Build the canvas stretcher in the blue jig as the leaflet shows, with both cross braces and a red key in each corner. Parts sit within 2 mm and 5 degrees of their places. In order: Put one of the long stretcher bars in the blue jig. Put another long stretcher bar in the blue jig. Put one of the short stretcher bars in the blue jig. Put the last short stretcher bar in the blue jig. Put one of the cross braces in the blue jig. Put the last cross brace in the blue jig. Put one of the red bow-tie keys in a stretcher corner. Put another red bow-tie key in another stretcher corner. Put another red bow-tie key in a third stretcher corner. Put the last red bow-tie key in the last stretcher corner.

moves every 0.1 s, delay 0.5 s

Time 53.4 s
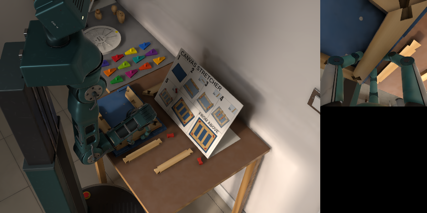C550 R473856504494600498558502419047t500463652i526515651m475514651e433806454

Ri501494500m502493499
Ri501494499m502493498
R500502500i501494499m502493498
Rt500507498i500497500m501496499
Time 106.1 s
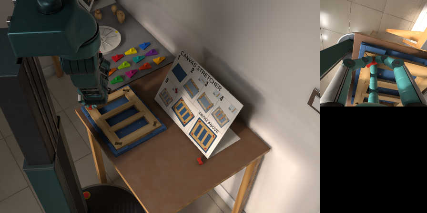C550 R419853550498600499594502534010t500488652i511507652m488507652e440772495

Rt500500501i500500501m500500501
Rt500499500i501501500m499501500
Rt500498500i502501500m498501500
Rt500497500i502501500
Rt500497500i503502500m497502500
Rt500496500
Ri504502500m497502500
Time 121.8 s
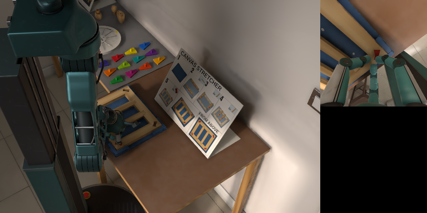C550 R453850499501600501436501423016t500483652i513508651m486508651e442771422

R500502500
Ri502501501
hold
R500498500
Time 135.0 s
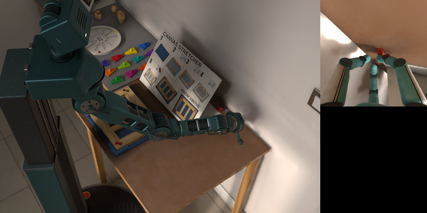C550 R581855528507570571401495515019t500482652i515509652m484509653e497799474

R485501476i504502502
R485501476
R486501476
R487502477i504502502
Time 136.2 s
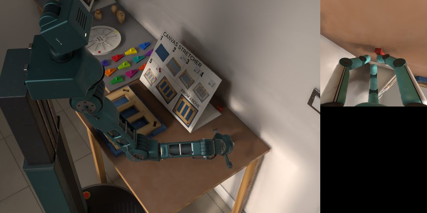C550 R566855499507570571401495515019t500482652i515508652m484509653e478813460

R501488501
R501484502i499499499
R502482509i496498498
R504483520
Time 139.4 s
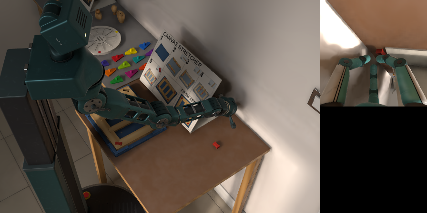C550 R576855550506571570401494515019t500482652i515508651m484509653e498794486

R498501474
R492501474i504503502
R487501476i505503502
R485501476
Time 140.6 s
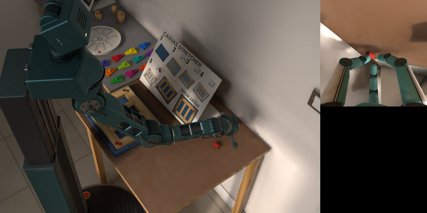C550 R574856523507571570401495515021t500482652i518510653m484509653e490805471

R500500500
hold
hold
hold
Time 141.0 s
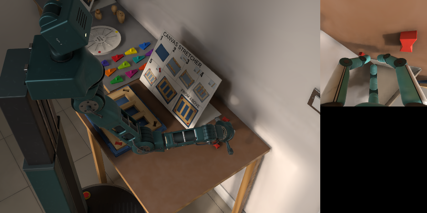C550 R569856516507571570401495515020t500482652i517510653m484509653e483810467

R502493504
R506487509
R513486521
R519492530
R523495536
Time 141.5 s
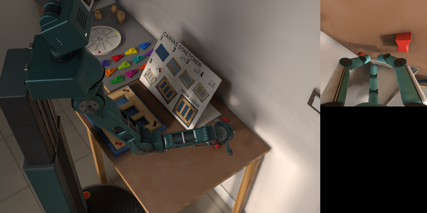C550 R568856515507571570401494515020t500482652i517510653m484509653e482810467

R522497535
R517500528
R512502519
R506502509
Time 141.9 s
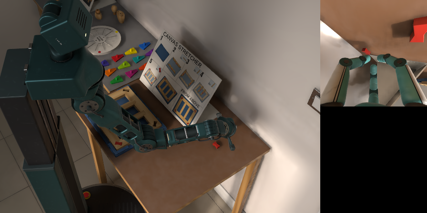C550 R572851521507571571401494515020t500482652i517510653m484509653e485809468

R502500503
hold
hold
R501505501
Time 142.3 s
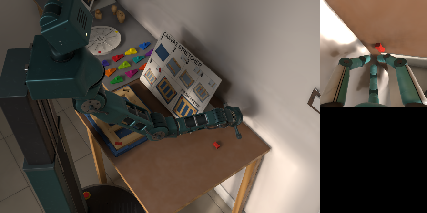C550 R580851534506571570401494514020t500482652i517510653m484509653e496800476

R502510502
R501511501
R500508500
R500505500
R500503499
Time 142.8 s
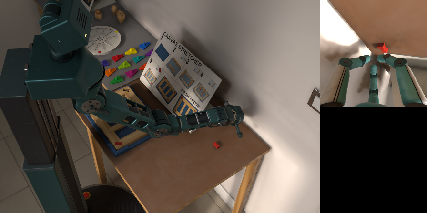C550 R581851535506571570401494515020t500482652i517510653m484509653e498798478

R499502498
R498502496
R496501495
R495501493
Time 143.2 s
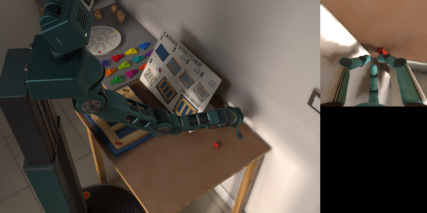C550 R581855536506571570401494515020t500482652i516509653m484509653e499796478

R494501492i503502501
R494501490
R493501489i504502502
R492501487i505503502
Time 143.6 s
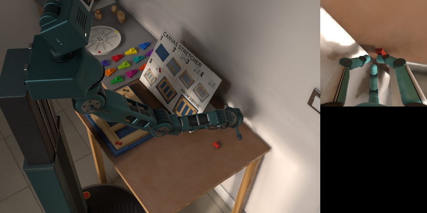C550 R581855535507571570401494515018t500482652i514508652m484509653e499796478

R490501485
R490501484
R489501484i505503502
R490501485i506503502
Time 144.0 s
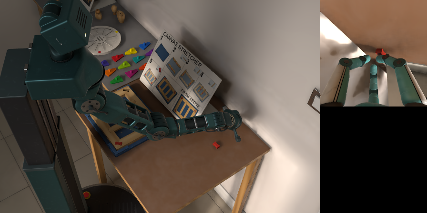C550 R579856532507571570401495515018t500482652i514508651m484509653e496800476

R490501485
R490501485i506503503
R490502485
R491502486
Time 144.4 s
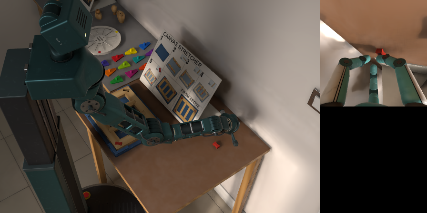C550 R575855526507571570401495515019t500482652i514508652m484509653e491804472

R494502491i506503502
hold
hold
hold
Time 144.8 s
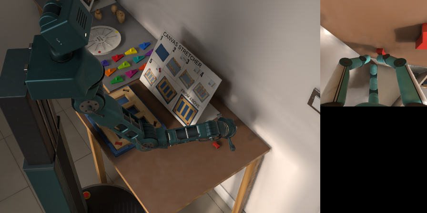C550 R571855520507571570401495515019t500482652i515509652m484509653e485808469

Ri507504503
R500499500
R500495500
R500490500
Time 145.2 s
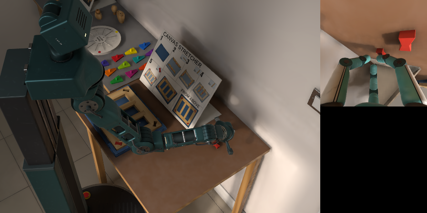C550 R569855516507571570401495515019t500482652i515509652m484509653e483810467

R500485501
R500483499498500501500t500495500i502501499m496503500
R499483497495503504500i499500498
R498486493490507507500
R497492489486511510500
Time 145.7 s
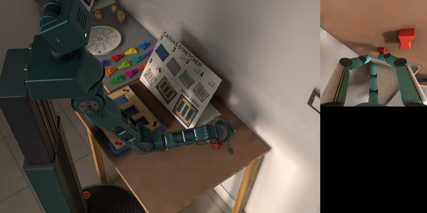C550 R569854516507571570401494515023t500482652i520511654m484509653e483810467

R497497485482514512500
R497500484480516513500
R497500484480517512500
R497501484480518510500
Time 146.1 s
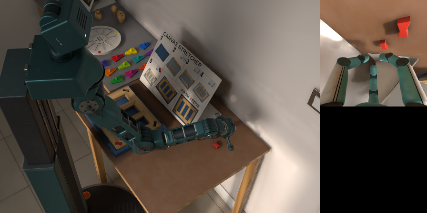C550 R568848515506574567402492518029t500477652i521512653m481511652e483810467

R497501484479518508500
R496502484479519507500
R496503485480518506500
R497505486481517505500
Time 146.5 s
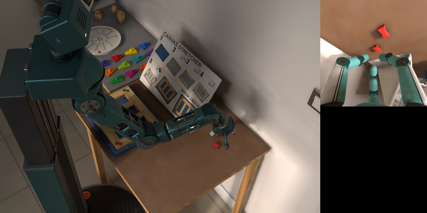C550 R567847508504589545410484540030t500477652i521512653m480511653e486808471

R498510489485513503500
R499516494491508502500
R499516497496503501500
R499509499
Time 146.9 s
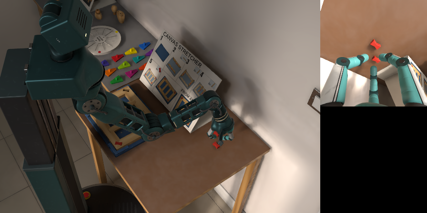C550 R565848501502598518426490566030t500477652i521512653m480512653e490803478

R499503500
hold
hold
hold
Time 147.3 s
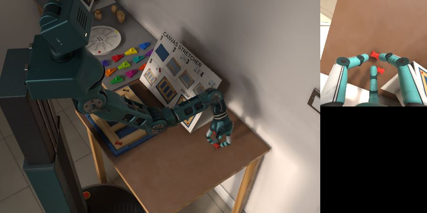C550 R565852496499600500438499578030t500477652i521512653m480512653e494799483

R500503500
R500506500
R500510500
R500512500
R500511500
R500508500
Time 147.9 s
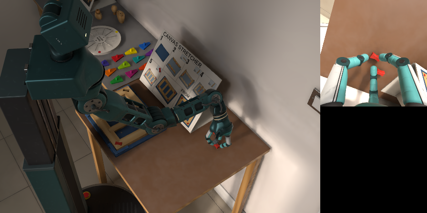C550 R565854496500600500438500578030t500477652i521512653m480512653e494799483

R501505500
Rt500503500i497498500m503498500
R500501500t500505500i495497500m505497500
Ri495497500
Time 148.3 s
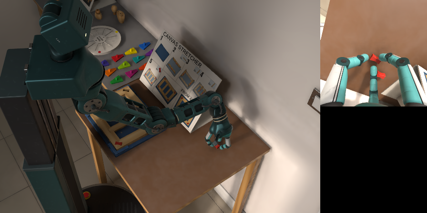C550 R565857496500600500438500578030t500477652i521512653m480512653e494799483

Rt500505500i495497500m505497500
Rt500505500i495497500m505497500
Rt500505500i495497499m505497500
Rt500505500i494497499m505497499
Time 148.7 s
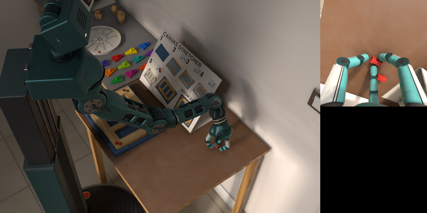C550 R565860496500600500438500578029t500477652i520512653m481511653e494799483

Rt500501500i498499499m502499499
Rt500503498i494496497m506497497
Rt500506496i490494494m510494494
Rt500509495i488493493m512493493
